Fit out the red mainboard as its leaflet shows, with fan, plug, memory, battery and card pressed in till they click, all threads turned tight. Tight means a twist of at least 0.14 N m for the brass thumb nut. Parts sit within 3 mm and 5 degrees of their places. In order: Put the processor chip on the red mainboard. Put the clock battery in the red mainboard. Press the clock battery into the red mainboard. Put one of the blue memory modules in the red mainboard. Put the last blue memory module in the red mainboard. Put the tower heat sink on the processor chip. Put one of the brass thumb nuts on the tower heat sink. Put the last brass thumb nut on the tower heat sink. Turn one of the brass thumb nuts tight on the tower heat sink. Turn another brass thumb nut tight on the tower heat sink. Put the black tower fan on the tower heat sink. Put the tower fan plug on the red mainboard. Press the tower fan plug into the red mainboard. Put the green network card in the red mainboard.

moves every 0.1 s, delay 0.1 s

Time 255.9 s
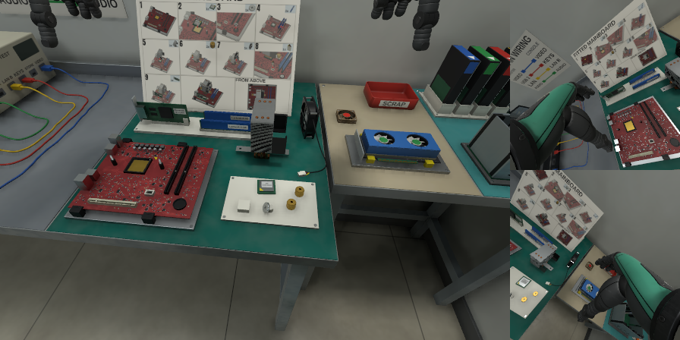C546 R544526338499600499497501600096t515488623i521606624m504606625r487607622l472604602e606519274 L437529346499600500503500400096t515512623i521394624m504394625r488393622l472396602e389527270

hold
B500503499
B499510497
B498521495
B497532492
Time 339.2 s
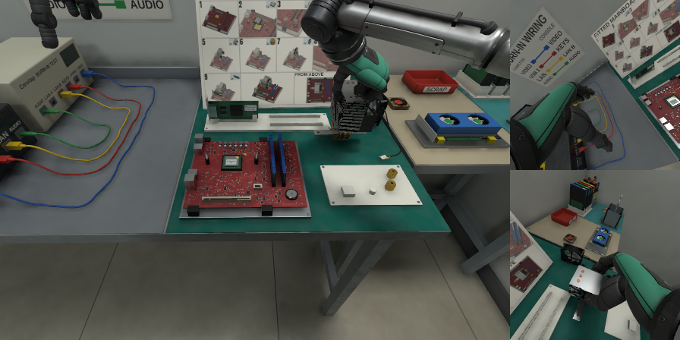C546 R550569372498595532600501502038t514520624i524573625m506573625r490541557l479541552e580526293 L437529346499600500503500400096t515512623i521394624m504394625r488393622l472396602e389527270

R492476496
R482481493e489487502
R471485489e484482502
R458490484e476473501
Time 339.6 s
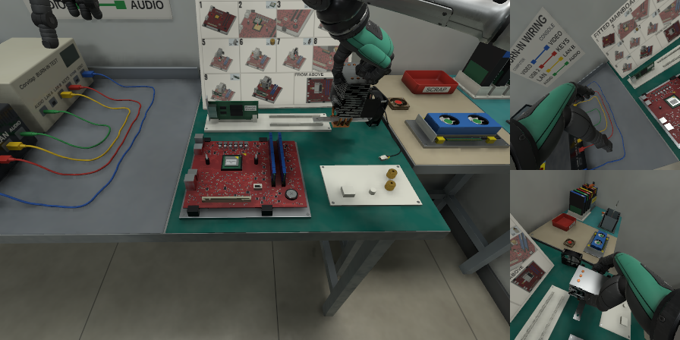C546 R546561371498595532600501502038t514520624i524573626m506573625r490542556l478542551e577523293 L437529346499600500503500400096t515512623i521394624m504394625r488393622l472396602e389527270

R449494480e467469501
R445495479e462469499
R445496478e461481500
R445496478500500500500e460493502
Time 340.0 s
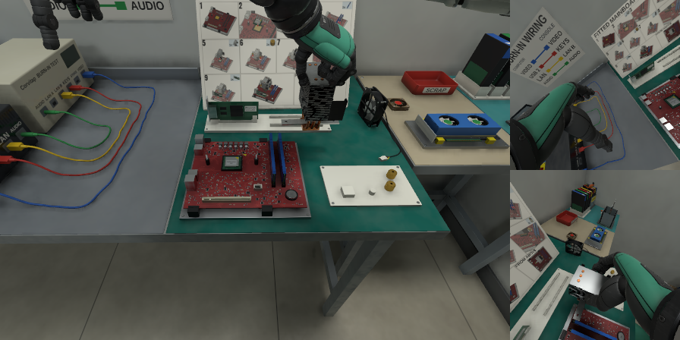C546 R526559364499595532600501503038t514520624i524573626m506573625r490542556l478542551e565512293 L437529346499600500503500400096t515512623i521394624m504394625r488393622l472396602e389527270

R445497478e458498499
R445497479e456498497
R446497480e457506498
R454501482e464513498
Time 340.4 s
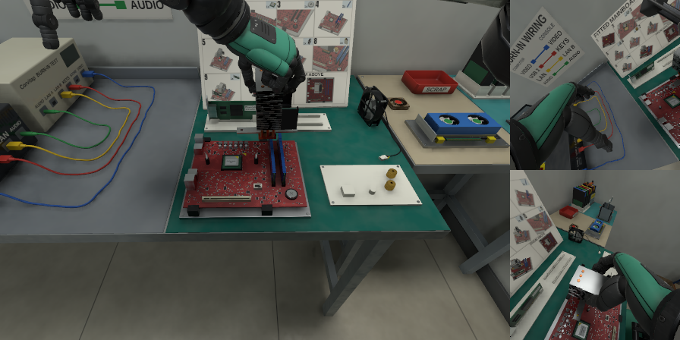C546 R502557354499595532600500502038t514520624i524573626m506573625r490542556l478542551e547509293 L437529346499600499503499400096t515512623i521394624m504394625r488393622l472396602e389527270

R466509485500500500500t505532490r500501500e470512498
R482512492
R494512497
R500509500
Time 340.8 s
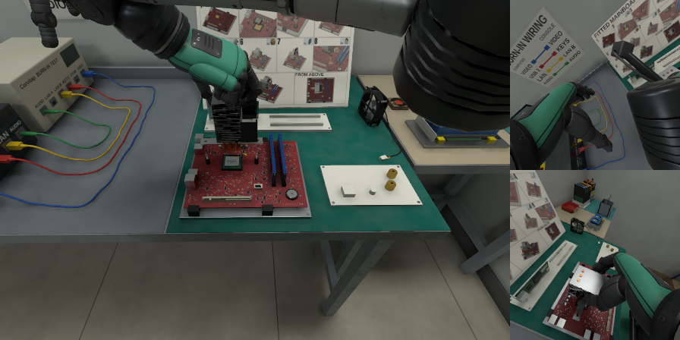C546 R487560349500595532600500502038t515520625i524573626m506573625r490543556l478542551e534514292 L437529346499600500503500400096t515512623i521394624m504394625r488393622l472396602e389527270

R501502500
hold
hold
hold
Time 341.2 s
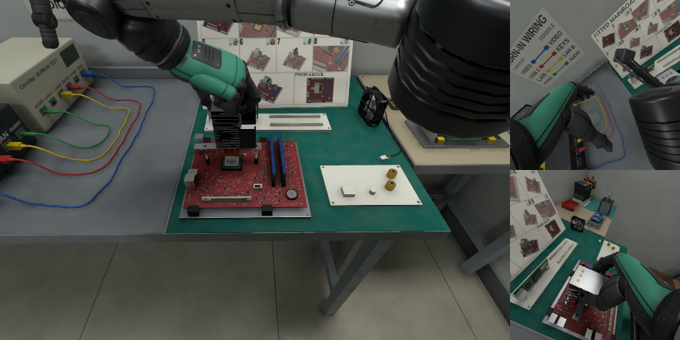C546 R487563349499595532600500502038t515520625i524573626m506573625r490543556l478542551e534515292 L437529346499600500503500400096t515512623i521394624m504394625r488393622l472396602e389527270

hold
R501503497
R502507495500500501500
R501508495
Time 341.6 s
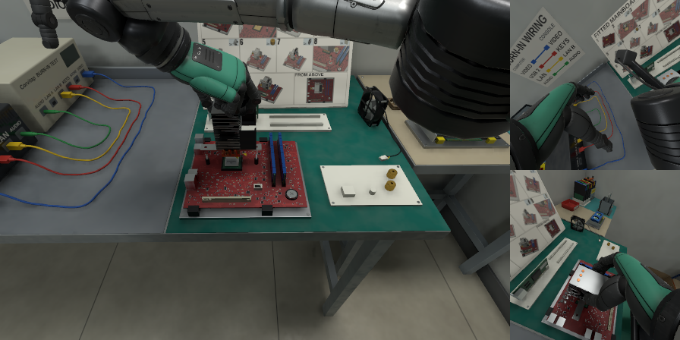C546 R487564348499595532600500502038t515520625i524573626m506573625r490543556l478542551e535515292 L437529346499600500503500400096t515512623i521394624m504394625r487393622l472396602e389527270

R501507498
R500506499e502510503
R500506499
R500507499
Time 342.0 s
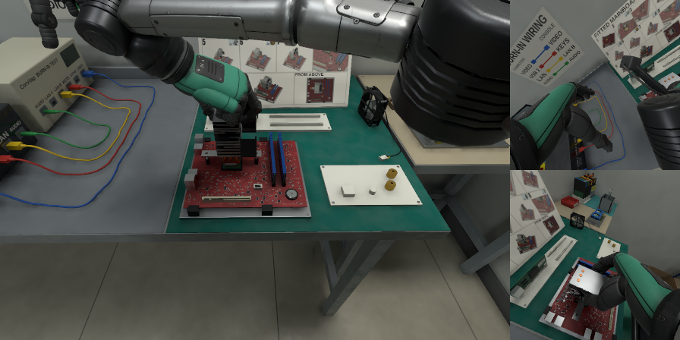C546 R487567347498595532600501502038t515520625i524573626m506573625r490543556l478542551e536517293 L437529346499600500503500400096t515512623i521394624m504394625r488393622l472396602e389527270

R500506500
R500504499
hold
hold
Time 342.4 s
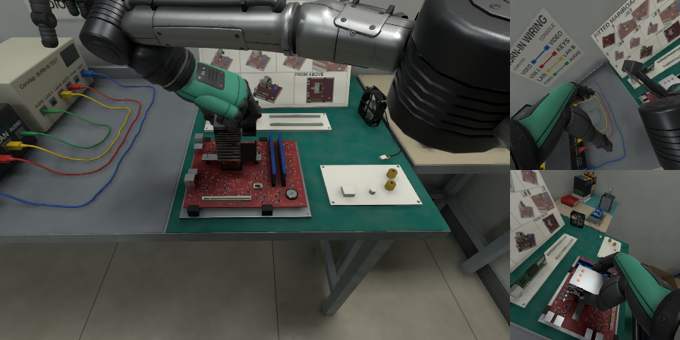C546 R487569347498595532600501502038t516520625i525573626m507573625r490543556l478542551e536520294 L437529346499600500503500400096t515512623i521394624m504394625r488393622l472396602e389527270

hold
Rt501517496i499491498m499492498
R500499500t499500500i500499500m500499500
Rt500499500i500501500m500501500
Rt500499500i500502500m500502500
Rt500499500i500502500m500502500
